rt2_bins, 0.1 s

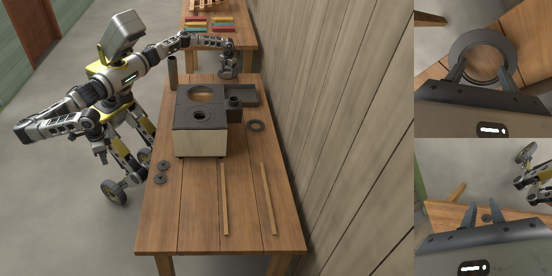R 329 -399 202, 0 1 -100, -82 57 1, 30. L 275 700 36, 0 0 -100, 98 -19 0, 71. Base. Camera 1127 -850 1065, -40 61 -68, 84 55 -1

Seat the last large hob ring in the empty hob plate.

0 128 128 128 128 128 128 186 132 113 141 127 128 128 82 128 128 128
